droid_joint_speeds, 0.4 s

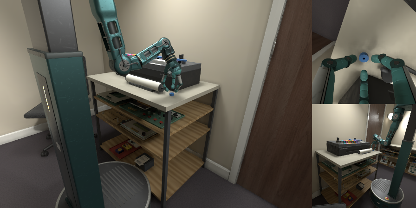R joints 11 6 109 -35 -100 -109, 420 -118 825, 11 6 -99, 1 100 6, 41, tips 0 -29 152, 25 14 152, -25 14 152. Torso joints 680. Base. Camera -306 -684 1107, 67 64 -38, 70 -72 2

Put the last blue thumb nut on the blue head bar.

[0.00, -0.03, -0.17, 0.01, 0.17, 0.12, 0.72, 0.000, 0.000, 0.000, 0.000, 0.000, 0.000, 0.000, 0.000, 0.000, 0.000, 0.000, 0.000, 0.000]
